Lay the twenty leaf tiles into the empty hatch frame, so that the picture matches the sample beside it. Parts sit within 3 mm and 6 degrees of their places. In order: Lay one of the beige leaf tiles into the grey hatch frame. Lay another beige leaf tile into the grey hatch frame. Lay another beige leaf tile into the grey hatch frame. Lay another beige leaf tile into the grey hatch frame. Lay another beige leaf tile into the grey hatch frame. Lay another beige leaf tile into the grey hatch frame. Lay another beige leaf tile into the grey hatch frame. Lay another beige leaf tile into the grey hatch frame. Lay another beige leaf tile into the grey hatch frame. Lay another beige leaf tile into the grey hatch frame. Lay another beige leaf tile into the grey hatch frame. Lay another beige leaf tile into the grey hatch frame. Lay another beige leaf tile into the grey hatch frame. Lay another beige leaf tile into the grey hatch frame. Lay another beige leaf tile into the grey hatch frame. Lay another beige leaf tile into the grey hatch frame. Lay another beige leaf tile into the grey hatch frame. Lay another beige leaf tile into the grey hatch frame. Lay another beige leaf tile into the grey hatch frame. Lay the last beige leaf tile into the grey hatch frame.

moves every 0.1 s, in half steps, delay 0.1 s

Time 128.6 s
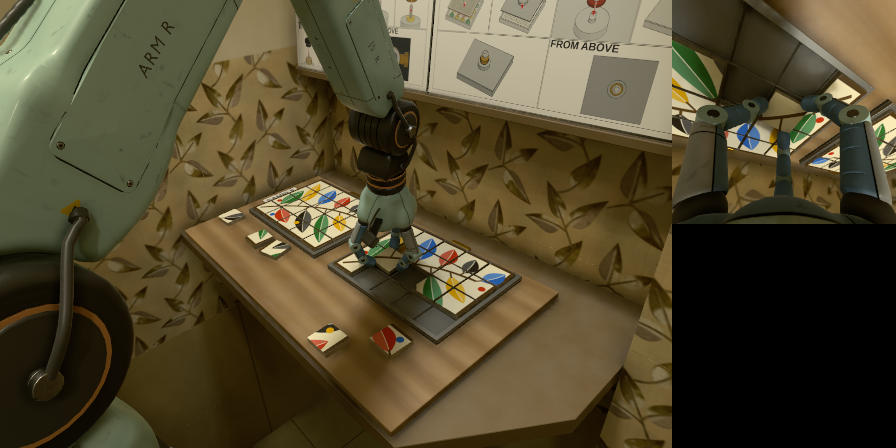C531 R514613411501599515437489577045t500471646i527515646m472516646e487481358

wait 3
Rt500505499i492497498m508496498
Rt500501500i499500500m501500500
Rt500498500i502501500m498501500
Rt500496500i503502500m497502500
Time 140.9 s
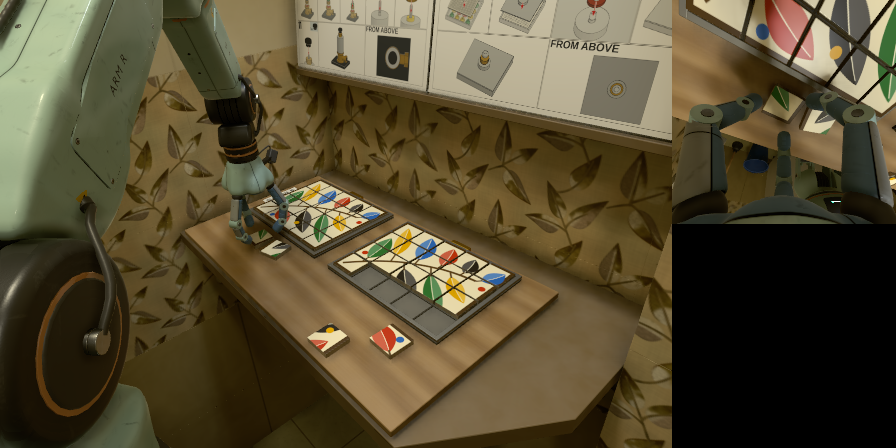C531 R452612441499600500559501419056t500464647i532518647m469518646e455491377

hold
hold
R500508500
R498516500
R498518500
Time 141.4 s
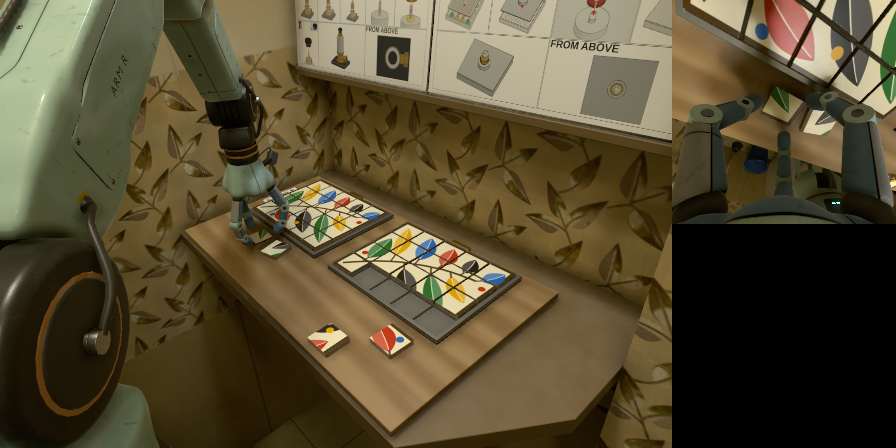C531 R452613441499600500559501419056t500464647i532518647m469518646e455492377

R500516500
R500512500
R500508500
hold
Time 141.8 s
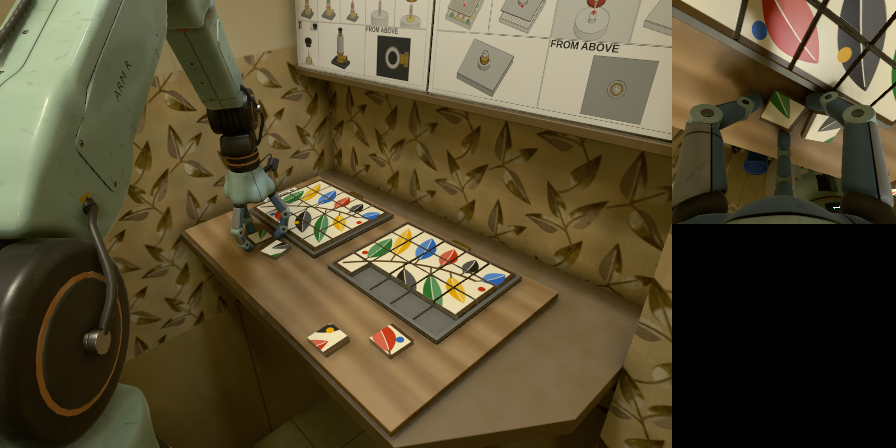C531 R452616441500600500559501419056t500464647i531518646m469518646e455494378

R500504500
Rm499501501
hold
Rt500507500i495497501m504498501
Rt500503500i498498500m502499500
Rt500508498i490494498m510495498
Rt500512496i483490494m517490494
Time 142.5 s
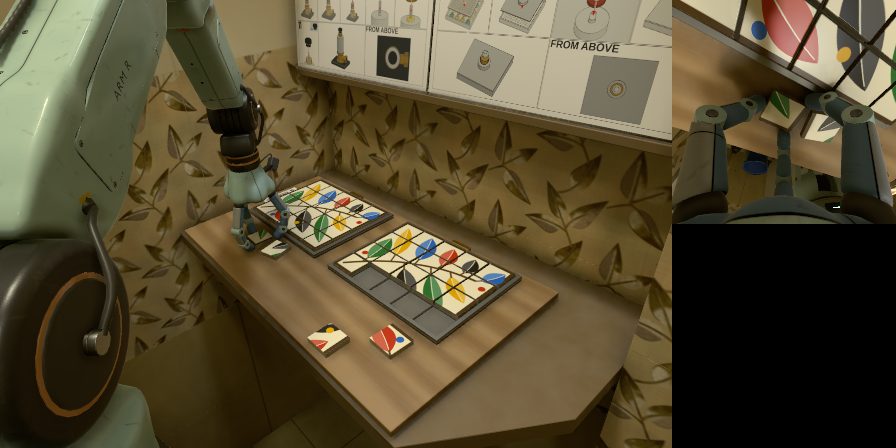C531 R452616441500600500559500419052t500468647i531518647m470517647e455494378

Rt500513495i481489493m518490493
Rt500511496
hold
R498494500
R500484498
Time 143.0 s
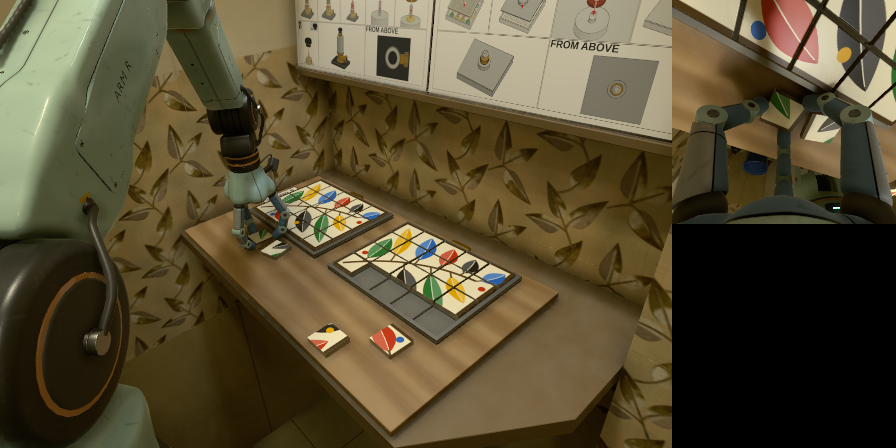C531 R453616441500600500559500419046t500471645i528516646m473515646e455494378

R508476493i483491494
R519474485
R540474465498500498500
R560476448498498496500
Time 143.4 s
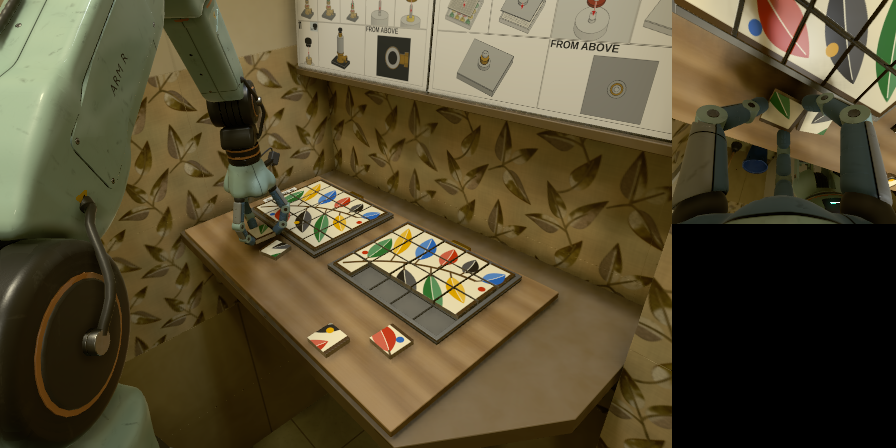C531 R455611439500600500559500419045t500471646i528515646m473515646e458488374

R574480435498498494500
R581482428498500494500
R583482428498500494500
R583484426498498494500
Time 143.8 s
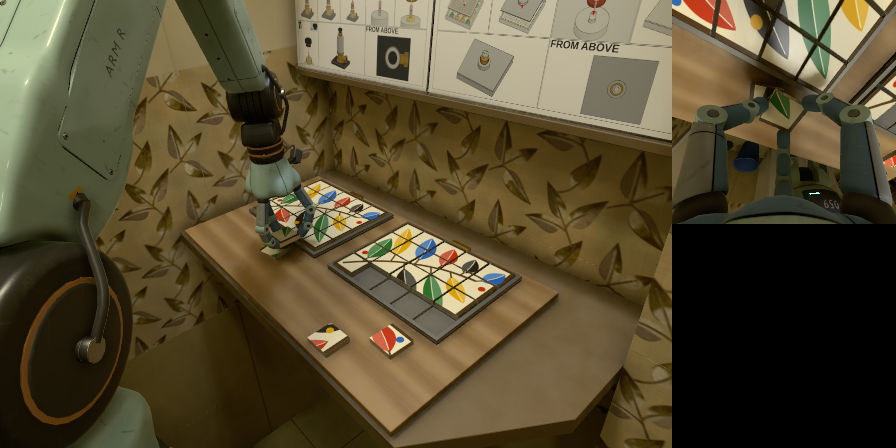C531 R470607426503600499559498420045t500471646i528515646m473515646e463481368

R581488426496498494500
R581490428496498494500
R583494426
R583496426498500494500
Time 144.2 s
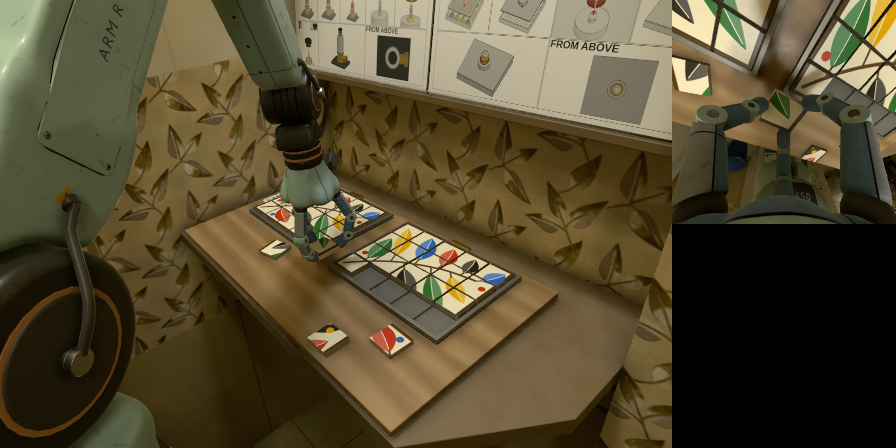C531 R488605410507600498560494420045t500471646i528515646m473515646e470474359

R583500426497500492500i483493494m517492494
R581504428496498494500
R583506428496498494500
R581508428498498494500
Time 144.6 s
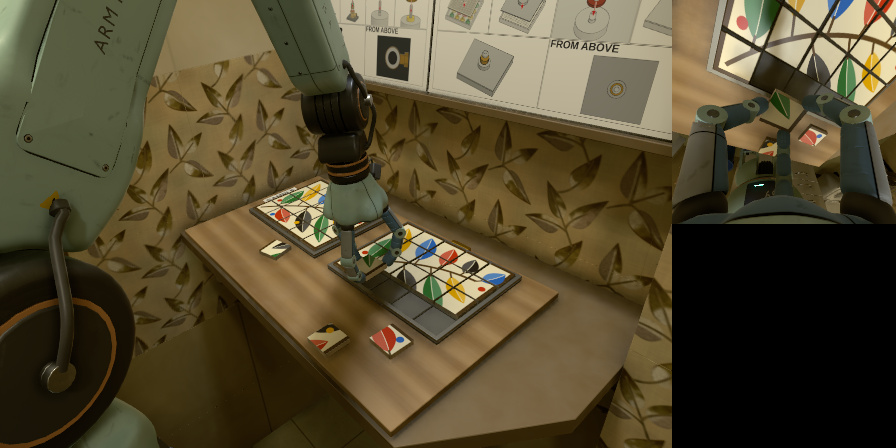C531 R507605393510599496561491421045t500471645i528516646m473515646e478471351

R575510432498498494500
R566512441498500494500
R545516459498500496500
R525516478
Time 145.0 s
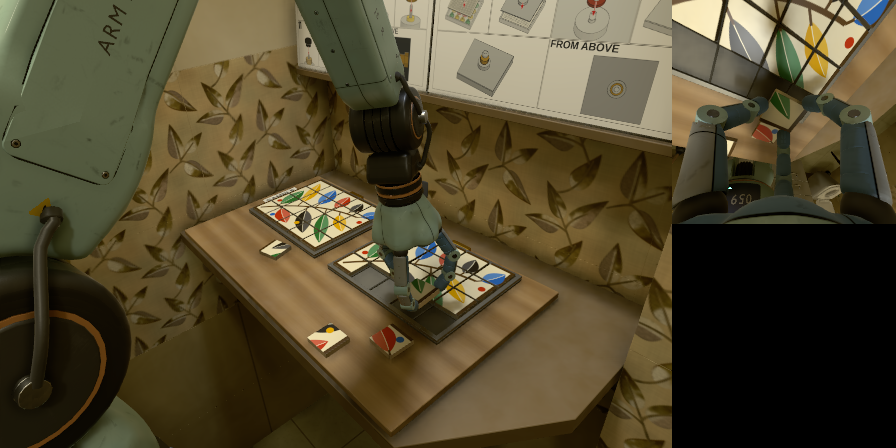C531 R524607379514599495561488422045t500471645i528516646m473515646e486471346

R511512491
R504510498
R500508500500500498500
hold
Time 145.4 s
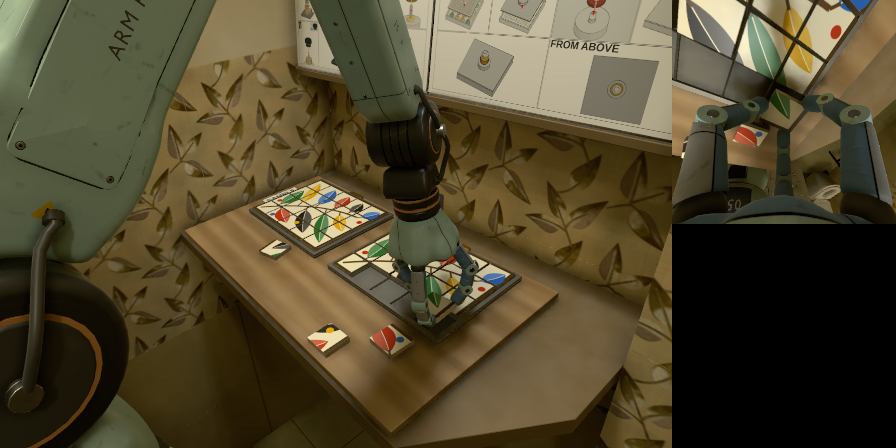C531 R527610376514599494561487422045t500471645i528516646m473515646e489473347

hold
hold
R500506500
R500512502
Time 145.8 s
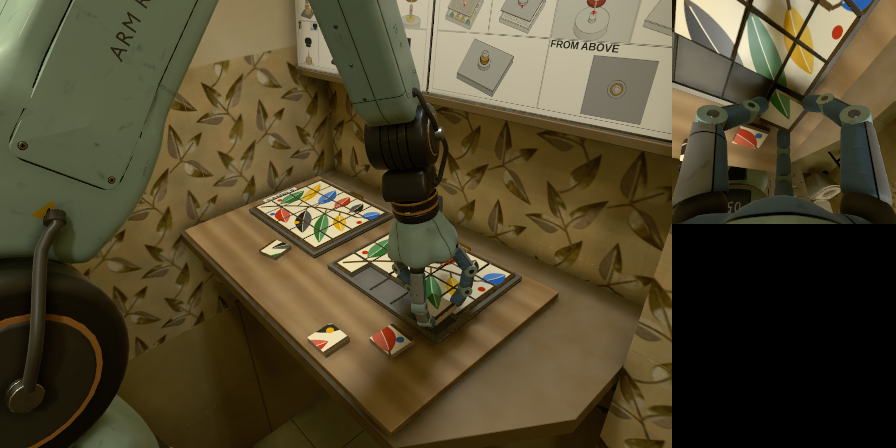C531 R527611376515599494561486422045t500471645i528516646m473515646e489474347

R500512502498500502500
R500510500
R500508500t500510497i483492494m518493494
R500506500
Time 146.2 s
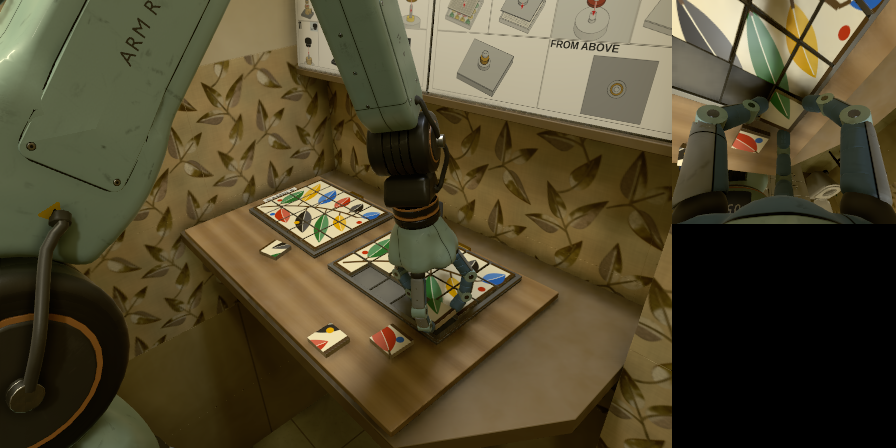C531 R527613376514599494561486422045t500471645i528516646m473515646e490475348

hold
hold
hold
Rt500505498i491496497m509496497
Rt500500499i499500500m501500500
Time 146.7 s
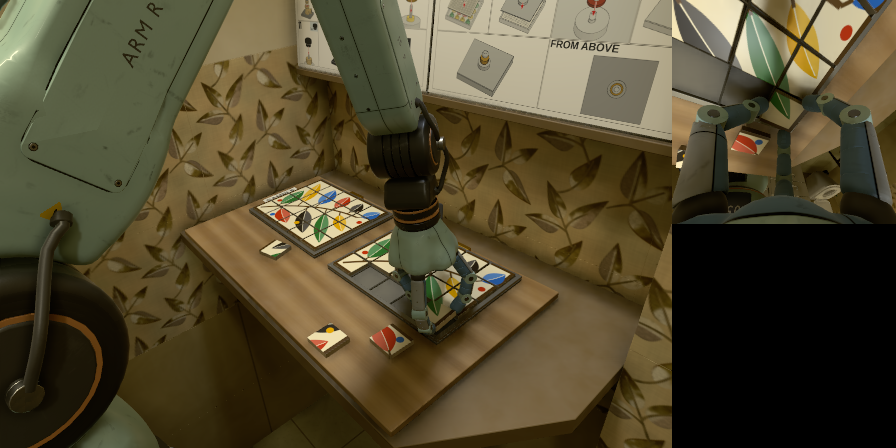C531 R527614376514599494561486422045t500472646i528516646m473516646e490476349

Rt500498500i502501500m498501500
Rt500496500i503502500m497502500
hold
Rt500496500i501501500
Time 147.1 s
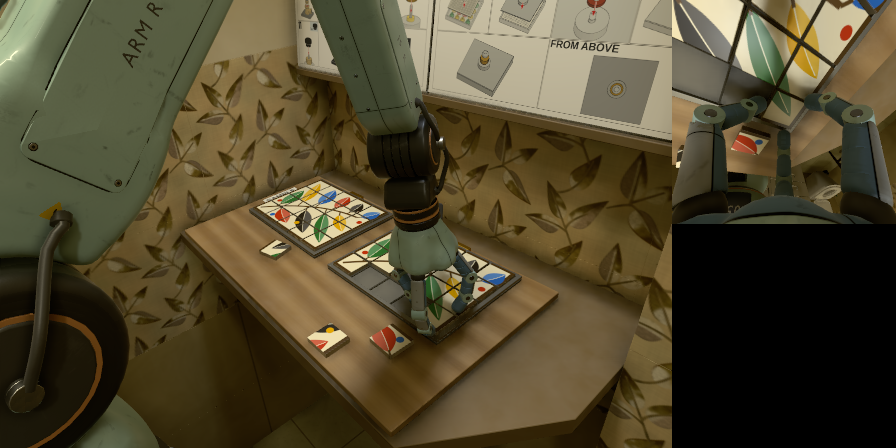C531 R527614376514599494561486422052t500468646i531518646m470517646e490476349

Rt500497501m499501500
Rt500497501
R500496500
R500490500
R496482498
